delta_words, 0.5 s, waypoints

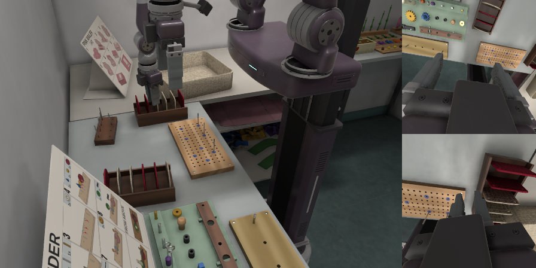R -174 584 1047, 4 100 4, -62 0 79, 22. L -68 297 652, 0 100 0, -32 0 95, 94. Base. Camera 718, 0 58 82, 100 -1 0

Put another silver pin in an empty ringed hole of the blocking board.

R left 123 down 10 away 4 tipaway 2 tipright 1 L right 0 B500500500
